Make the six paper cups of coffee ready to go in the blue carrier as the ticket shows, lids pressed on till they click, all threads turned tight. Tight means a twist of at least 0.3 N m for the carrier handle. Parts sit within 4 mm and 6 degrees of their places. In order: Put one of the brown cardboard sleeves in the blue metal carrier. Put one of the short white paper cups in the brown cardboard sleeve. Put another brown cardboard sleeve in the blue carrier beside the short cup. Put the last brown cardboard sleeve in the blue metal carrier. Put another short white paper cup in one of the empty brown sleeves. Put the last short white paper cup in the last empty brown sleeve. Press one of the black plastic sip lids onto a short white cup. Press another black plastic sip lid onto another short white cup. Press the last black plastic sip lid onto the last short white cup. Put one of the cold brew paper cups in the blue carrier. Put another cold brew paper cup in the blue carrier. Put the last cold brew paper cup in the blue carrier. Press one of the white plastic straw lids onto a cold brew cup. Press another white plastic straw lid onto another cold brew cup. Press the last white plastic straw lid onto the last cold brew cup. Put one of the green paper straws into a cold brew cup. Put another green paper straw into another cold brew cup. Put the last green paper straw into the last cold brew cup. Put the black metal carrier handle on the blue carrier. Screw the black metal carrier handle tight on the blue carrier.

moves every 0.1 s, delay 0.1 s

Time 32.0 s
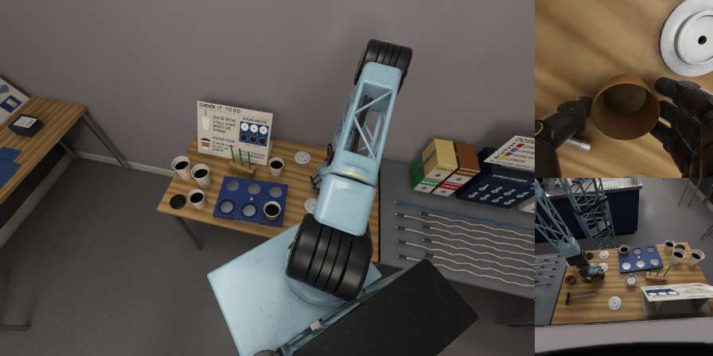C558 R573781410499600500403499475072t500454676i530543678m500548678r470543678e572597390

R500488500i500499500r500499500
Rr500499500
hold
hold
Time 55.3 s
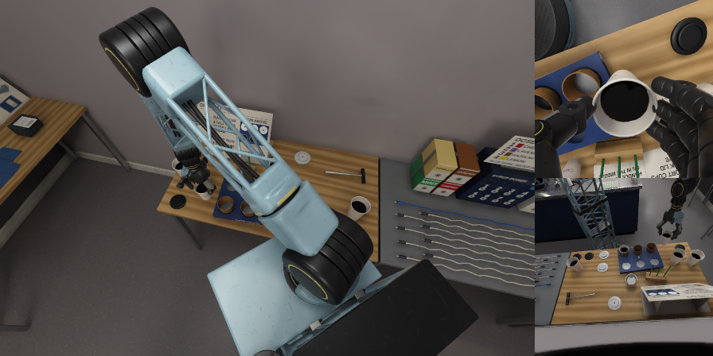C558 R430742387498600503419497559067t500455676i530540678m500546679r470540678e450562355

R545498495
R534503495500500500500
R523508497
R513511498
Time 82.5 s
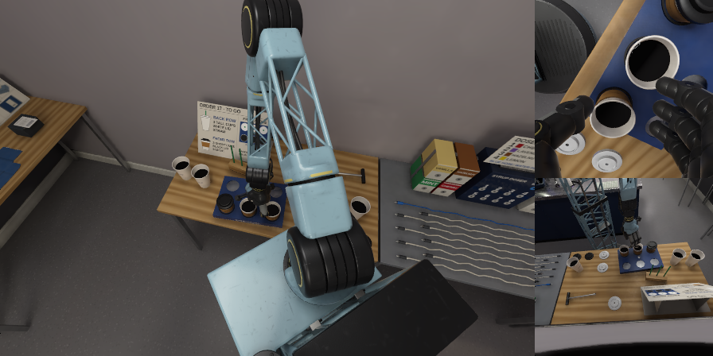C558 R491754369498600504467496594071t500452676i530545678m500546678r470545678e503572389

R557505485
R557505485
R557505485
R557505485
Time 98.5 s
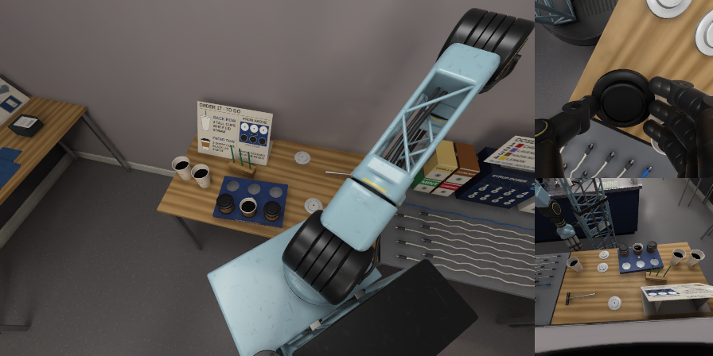C558 R590751344500600503476497597059t500459676i530537678m500541678r470537678e599568362

R443501516
R442501517
R442501517e450504528
R442500517e448502524
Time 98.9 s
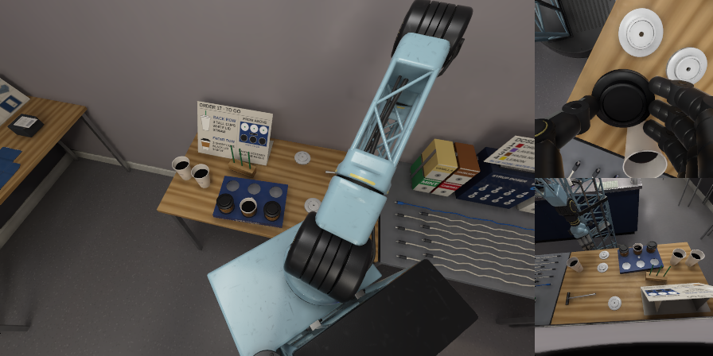C558 R567751350500600503476497597059t500459676i530537678m500541678r470537678e579570377

R443500517500500501500
R443501517
R443501517
R443501517
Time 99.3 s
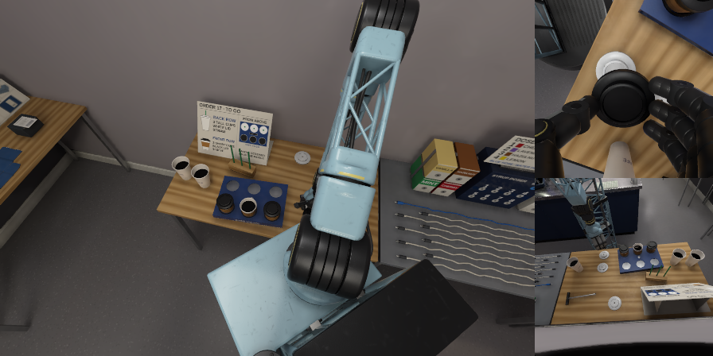C558 R544751357499600502477498597059t500459676i530537678m500541678r470537678e557571386

R442500517
R442500517
R442500517
R443500517499499500500
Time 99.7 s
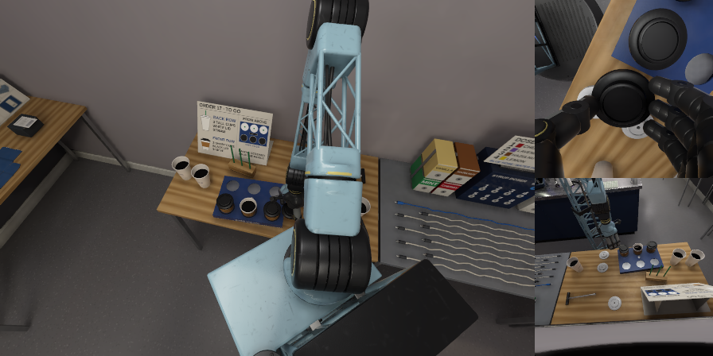C558 R521751364499600502476498597059t500459676i530537678m500541678r470537678e532570390

R443500516
R443500517
R443501516
R448502515
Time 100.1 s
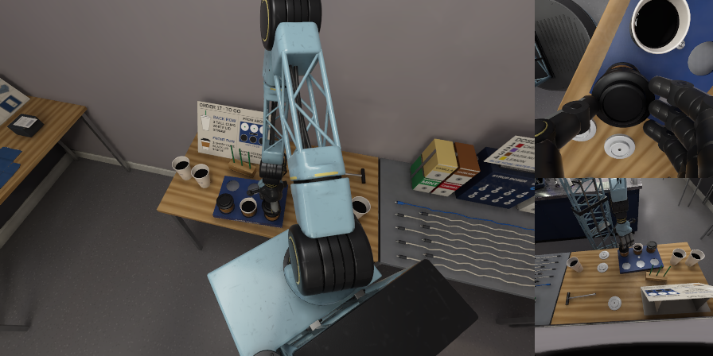C558 R495752372499600501476499597059t500459676i530537678m500541678r470537678e501567386

R457505512
R471509508
R486513505
R495512502
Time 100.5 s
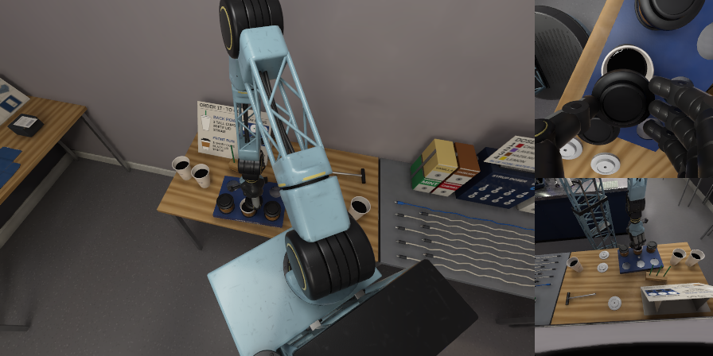C558 R480754377500600501476499597059t500459676i530537678m500541678r470537678e487570384

R499507501
hold
hold
hold
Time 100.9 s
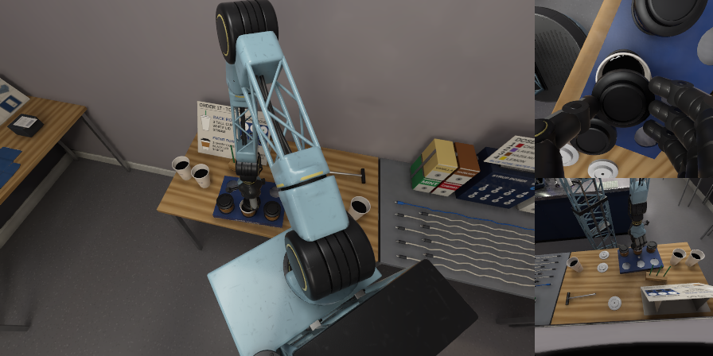C558 R479757378499600501476499597059t500459676i530537678m500541678r470537678e487572385

R495503499
R489506497
R487510496499501500500
R489511497
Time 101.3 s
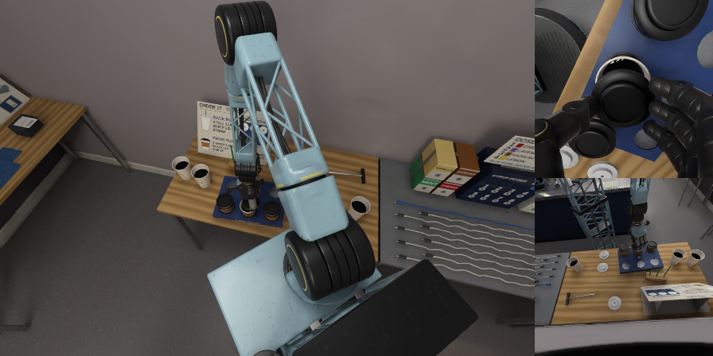C558 R477758377499600501476499597059t500459676i530537678m500541678r470537678e485573385

R495510499
R498508500
R500507500
R500507500
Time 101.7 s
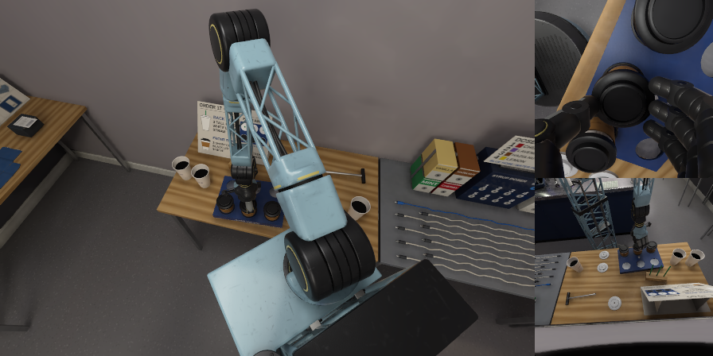C558 R474762376499600500477500597059t500459676i530537678m500541678r470537678e482578386

R500507500
R500508500t500501500m500498500
R500508500t500501500m500499500
R500508500t500500501m500500501
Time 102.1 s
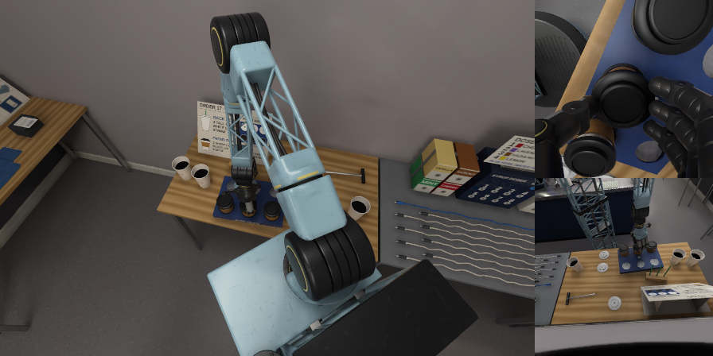C558 R474764377499600500477500597059t500459676i530537678m500541678r470537678e482579386

Rt500499501i500501500m500501501r500501500
Rt500498500i500502500m500502501r500502500
hold
Rt500495500i500504500m500505501r500504500
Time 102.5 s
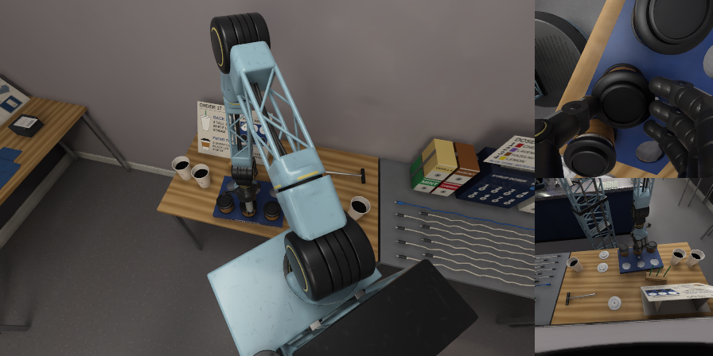C558 R474764377499600500477500597059t500458676i530538678m500541677r470538678e482579386

R500508499t500492501i500507500m500509501r500507500
Rt500491501m500510501
Rt500490501m500512502
R500507500t500489501m500513502
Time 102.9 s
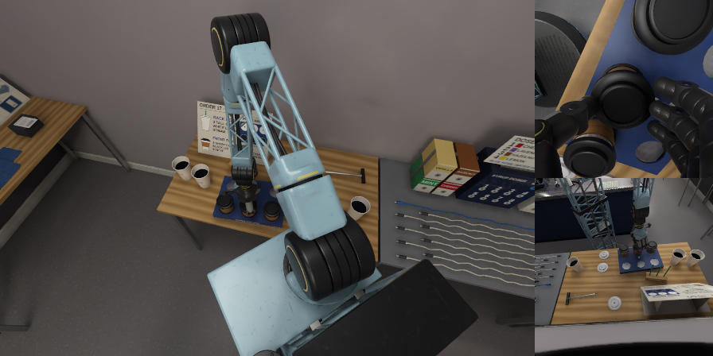C558 R474764377499600500477499597062t500457675i530544678m500543677r470544678e482580387

R500502500t500491501m500506501
R500496500m500497499
R500491500t500496501m500494499
R500485500t500499501m500493500
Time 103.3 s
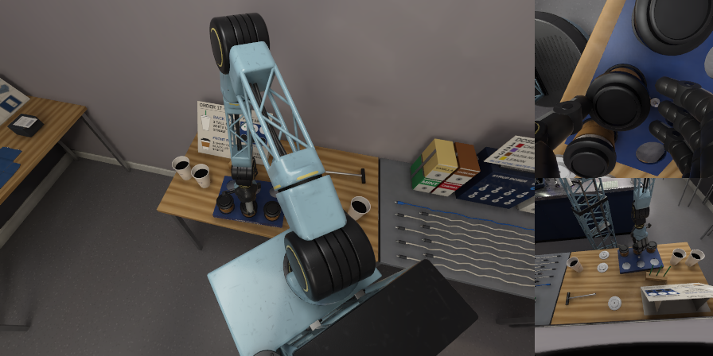C558 R474764376499600500477500597081t500448676i530545678m500552679r470545678e482579386

R499478501t500504500m500496500
R495475503500501500500t500500499i500506500m500503500r500505500
R485481510500502499500t500496499i500509500m500508500r500509500
R474490518500502499500t500492500i500512500m500511500r500512500
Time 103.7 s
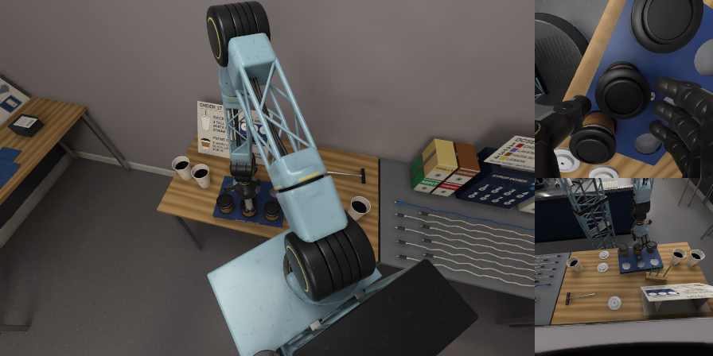C558 R474756377499600500477499597075t500448676i530546678m500547678r470546678e481571382

R461496527500502500500t500490500i500511500m500511500r500511500
R455497533500503500500
R452496535500504500500r500504500
R450496535500504500500e449509469
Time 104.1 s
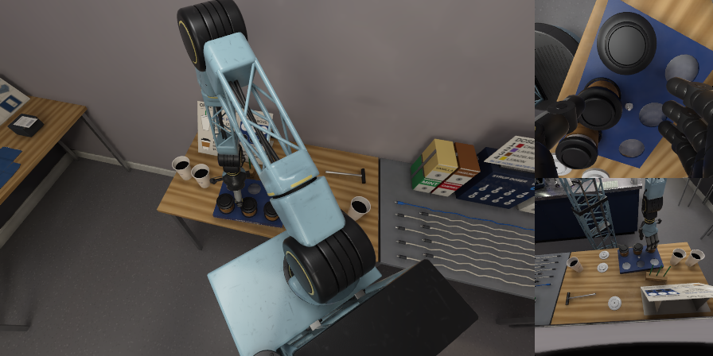C558 R460753387499600500481500598096t500439676i530559678m500559678r470559678e467569373

R450496535500503500500e452513470
R450496536501503500500e458516473
R452496535501503500500
R452496535501503500500
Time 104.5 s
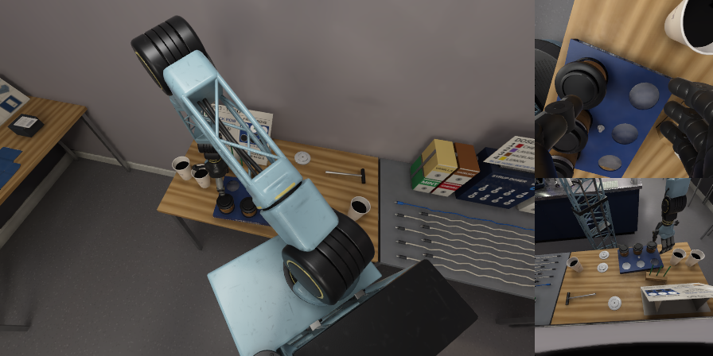C558 R441752401500600499486501599099t500438676i530560678m500560678r470560678e448574362

R452496535501503500500
R452497535501503500500
R460500529501503500500
R469504523501503500500
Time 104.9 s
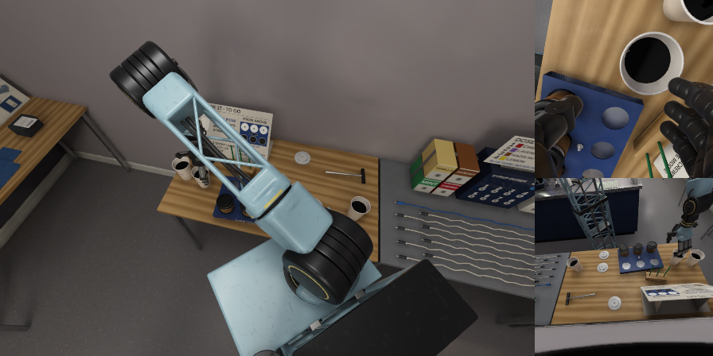C558 R421750416500600499490501600099t500438676i530560678m500560678r470560678e437583356

R482510514
R491513507500501501500
R498511501
hold
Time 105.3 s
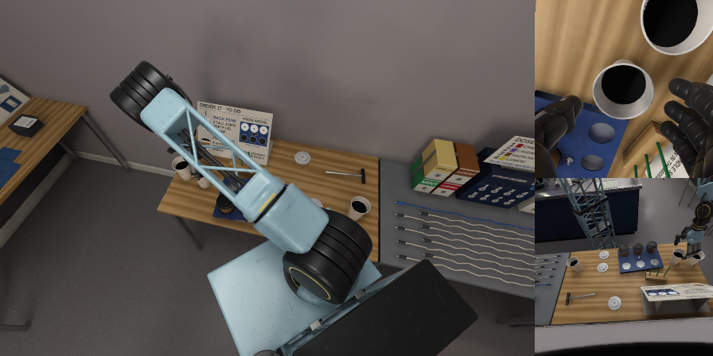C558 R412754423501600499493501600099t500438676i530560678m500560678r470560678e433592356

R501500499
hold
hold
hold
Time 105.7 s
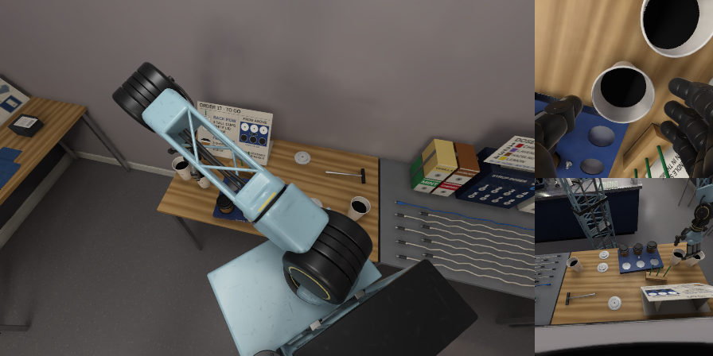C558 R412755423500600500493500600099t500438676i530560678m500560678r470560678e433593356

R500506500
R500512500
R500520500
R500523501t500504500i500498500m500498500r500498500
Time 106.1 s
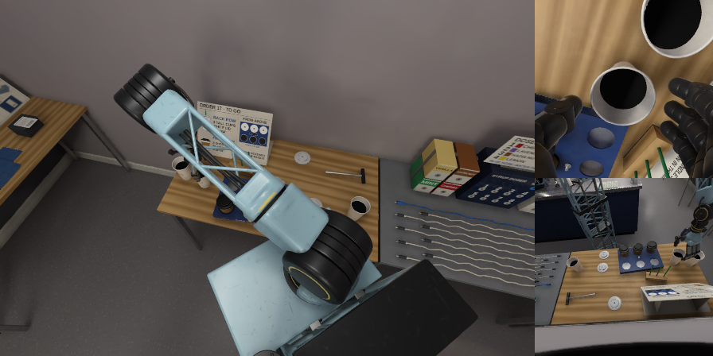C558 R412757423500600500493500600099t500438676i530560678m500560678r470560678e433595357

R500520500t500508500i500495500m500495500r500495500
R501515500t500511500i500491500m500492500r500492500
R500507500t500510500i500489500m500490500r500490500
Rt500501500i500489500m500489500r500489500
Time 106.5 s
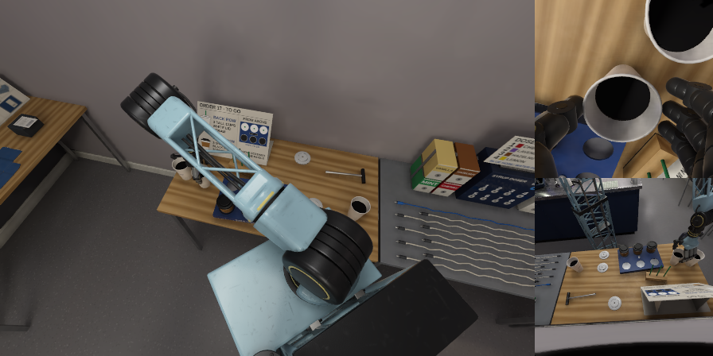C558 R412765423500600499493501600089t500444676i530556678m500556678r470556678e433601359

Rt500493500i500489500m500488500r500488500
Ri500488500m500501500r500488500
Rt500501500i500501500m500501500r500501500
Rt500507500i500502500m500500499r500503500
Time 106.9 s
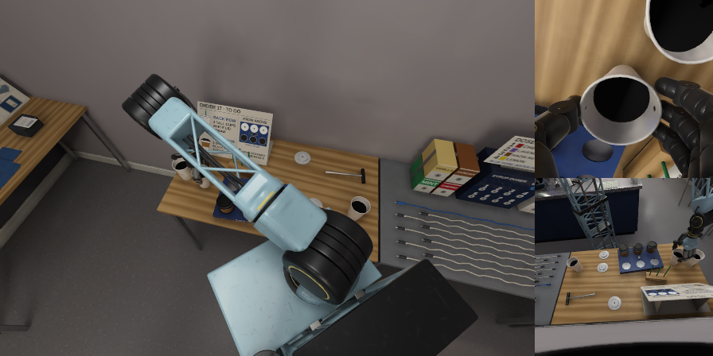C558 R412765423500600500493500600084t500441676i530541678m500548678r470541678e433602359

Rt500510500i500503500m500496500r500503500
hold
Rt500506500i500498500m500495500r500498500
Rm500494500
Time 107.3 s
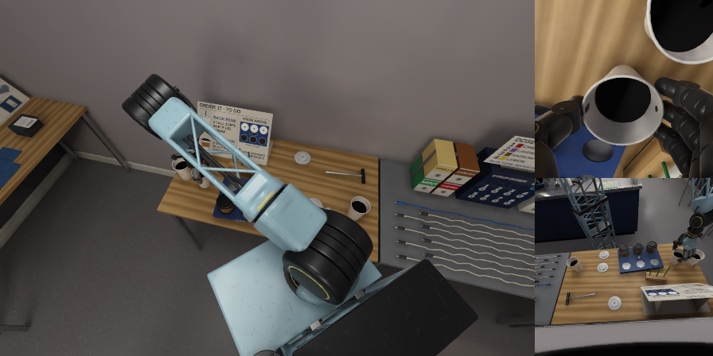C558 R412765423500600500493500600079t500447676i530544678m500550678r470544678e433602359

Rt500505500r500498500
R500497500i500498500m500493500
R500493500t500506499r500498499
R500488500m500493499
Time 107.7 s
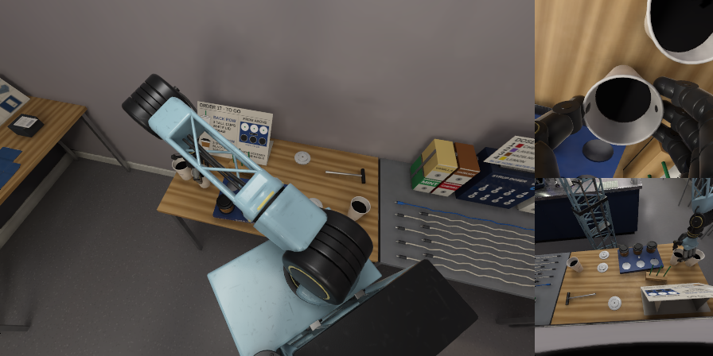C558 R412765422500600500493500600078t500448676i530542678m500549678r470543678e433601359

R500482500e497487492
R500479500e498484492
R500482500
R501489500
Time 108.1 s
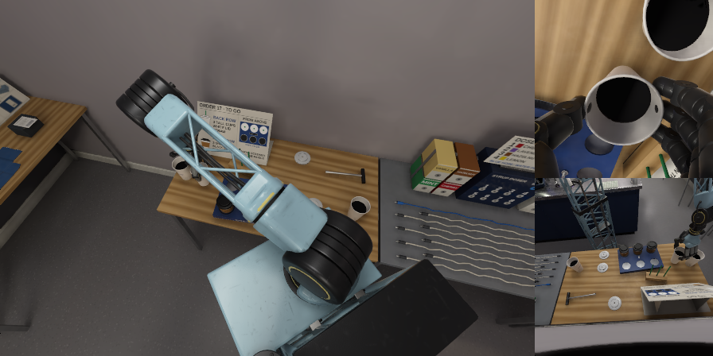C558 R412759422500600500493500600077t500449676i530541678m500549678r470541677e433597357

hold
R500497500t500505500i500498499m500492499r500499500
hold
hold
